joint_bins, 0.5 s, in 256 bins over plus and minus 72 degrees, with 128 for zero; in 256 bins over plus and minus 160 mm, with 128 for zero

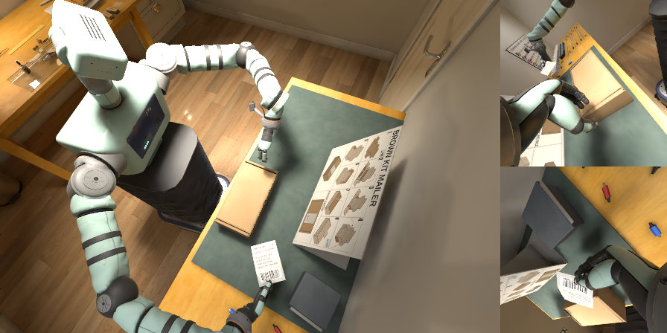R joints 56 66 -35 59 149 -94 128, 606 -348 998, 28 96 -6, 4 -8 -100, 0, tips 13 35 105, 18 45 105, 3 44 106. L joints 73 49 -51 98 122 -82 -7, 487 62 981, 0 0 -100, -2 100 0, 31, tips 13 -18 104, 18 -61 105, 4 -61 105. Torso joints 233. Base. Camera 601 -324 1734, -18 38 -91, 96 28 -7

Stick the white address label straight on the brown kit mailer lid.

130 121 127 144 129 115 126 0 128 128 128 128 128 128 128 128 128 128 128 128 128 128 128 128 99 128 128 128 128 128 128 128 128 128 129 128 128 128
